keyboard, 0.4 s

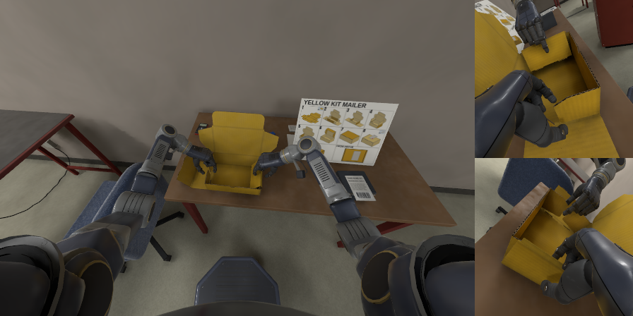R 108 604 383, -18 98 1, -98 -18 10, 20, tips 15 23 124, 15 73 125, 6 43 74, -10 40 66, -21 39 59. L -132 611 406, 20 95 -25, -98 20 -4, 24, tips 15 -19 124, 15 -74 125, 6 -43 74, -10 -40 67, -21 -39 60. Base. Head 0 52. Camera 664, 0 78 62, 100 0 0

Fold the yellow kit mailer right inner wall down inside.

R> a2 r1 w1 e2 j1 z3 thumb 1 -6 0 index 0 7 0 middle 0 -2 0 L> f4 w3 ring 0 1 -1
